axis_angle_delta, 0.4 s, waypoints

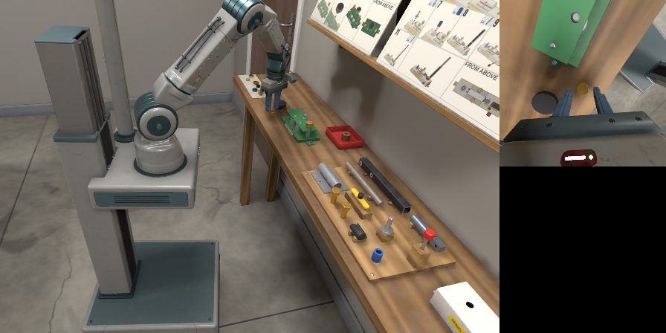R 452 352 43, 0 -2 -100, -72 -70 1, 40. Base. Camera 248 -942 679, 8 81 -58, 100 -6 6

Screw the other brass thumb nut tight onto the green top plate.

position: 0.2 -0.2 -2.2; rotation: 0.09 -0.08 -0.99 0.3
